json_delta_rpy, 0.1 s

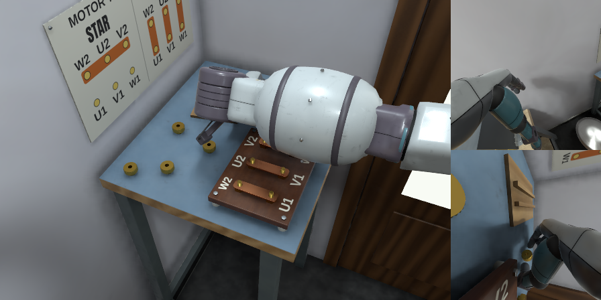R 709 -542 11, -62 -44 -65, 58 -82 1, 26, tips 24 26 133, 25 90 135, 9 55 93. L 825 151 330, 0 0 -100, -100 0 0, 119, tips 21 13 152, 30 -130 154, 6 -130 154. Base. Camera 518 105 570, 33 -62 -71, -90 -43 -4

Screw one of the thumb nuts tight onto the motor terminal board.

{"right": {"grip": 0.18, "thumb": {"thumb_x": 0.0, "thumb_y": 3.0, "thumb_z": 0.0}, "index": {"index_x": 0.6, "index_y": -2.5, "index_z": 0.5}}}
